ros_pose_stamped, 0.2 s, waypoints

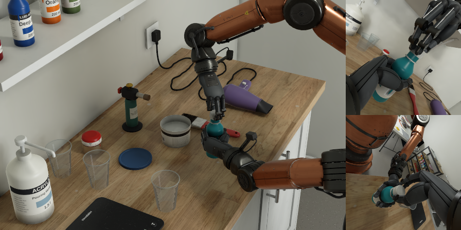R 462 -389 220, 0 -1 -100, 1 100 -1, 24, tips 13 20 105, 20 56 106, 5 57 105, -9 36 48. L 454 -414 151, -34 -94 3, -94 34 -2, 14, tips 13 -24 103, 17 -55 104, 4 -48 104, -11 -52 101. Camera 918 878 1085, -21 -81 -54, -96 27 -2
right_pose: {position: {x: 0.4621, y: -0.3886, z: 0.2198}, orientation: {x: -0.003, y: -1.000, z: 0.005, w: 0.002}}
right_gripper: {position: 0.0241}
right_thumb: {thumb_x: 0.0131, thumb_y: 0.0198, thumb_z: 0.1048}
right_index: {index_x: 0.0204, index_y: 0.0559, index_z: 0.1057}
right_middle: {middle_x: 0.0053, middle_y: 0.0572, middle_z: 0.1054}
right_ring: {ring_x: -0.0088, ring_y: 0.0360, ring_z: 0.0476}
left_pose: {position: {x: 0.4539, y: -0.4136, z: 0.1506}, orientation: {x: 0.393, y: -0.573, z: 0.418, w: 0.585}}
left_gripper: {position: 0.0144}
left_thumb: {thumb_x: 0.0130, thumb_y: -0.0243, thumb_z: 0.1032}
left_index: {index_x: 0.0174, index_y: -0.0549, index_z: 0.1041}
left_middle: {middle_x: 0.0037, middle_y: -0.0477, middle_z: 0.1036}
left_ring: {ring_x: -0.0107, ring_y: -0.0519, ring_z: 0.1011}

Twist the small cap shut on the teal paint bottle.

right_pose: {position: {x: 0.4625, y: -0.3888, z: 0.2166}, orientation: {x: -0.003, y: -1.000, z: 0.005, w: 0.002}}
right_gripper: {position: 0.0091}
right_thumb: {thumb_x: 0.0141, thumb_y: 0.0289, thumb_z: 0.1029}
right_index: {index_x: 0.0189, index_y: 0.0513, index_z: 0.1043}
right_middle: {middle_x: 0.0052, middle_y: 0.0518, middle_z: 0.1036}
right_ring: {ring_x: -0.0088, ring_y: 0.0360, ring_z: 0.0475}
left_pose: {position: {x: 0.4540, y: -0.4136, z: 0.1509}, orientation: {x: 0.393, y: -0.574, z: 0.418, w: 0.585}}
left_gripper: {position: 0.0003}
left_thumb: {thumb_x: 0.0152, thumb_y: -0.0397, thumb_z: 0.0988}
left_index: {index_x: 0.0172, index_y: -0.0452, index_z: 0.1017}
left_middle: {middle_x: 0.0034, middle_y: -0.0452, middle_z: 0.1029}
left_ring: {ring_x: -0.0106, ring_y: -0.0505, ring_z: 0.1007}
